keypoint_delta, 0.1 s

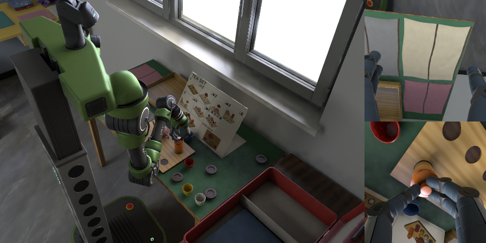R -14 1221 1163, -5 100 1, -100 -5 7, 8, tips 0 -14 145, 12 10 146, -12 11 147. L -518 1114 1598, 0 100 0, -65 0 76, 126, tips 0 75 145, 12 -74 147, -12 -74 147. Base. Camera 1338, 0 69 73, 100 0 0

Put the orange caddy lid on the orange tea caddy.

R500505500493499500508500499t500508497i500495498m500493497 L500500500500500500500500500 B500500500
